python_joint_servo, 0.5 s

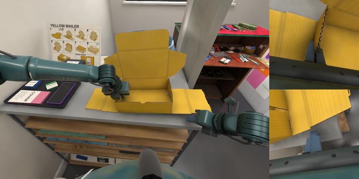R joints 80 74 -106 135 -142 41 -88, 407 -194 875, 55 37 -75, -2 -89 -46, 0. L joints 93 36 -109 105 -116 59 -100, 515 112 871, 41 -11 -90, -1 -99 12, 3. Torso joints 366. Base. Head 6 43. Camera 110 8 1300, 73 7 -68, 10 -100 0
right.servo_j([1.392, 1.288, -1.845, 2.354, -2.472, 0.719, -1.544])
right.gripper.move(0.000)
left.servo_j([1.619, 0.632, -1.901, 1.841, -2.023, 1.037, -1.744])
left.gripper.move(0.003)
torso.move(0.366)
base.move(0.000, 0.000, 0.000)
head.move(0.100, 0.749)

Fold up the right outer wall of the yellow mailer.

right.servo_j([1.418, 1.334, -1.801, 2.344, -2.373, 0.601, -1.561])
left.servo_j([1.612, 0.584, -1.925, 1.819, -2.052, 1.077, -1.728])
left.gripper.move(0.000)
head.move(0.101, 0.750)
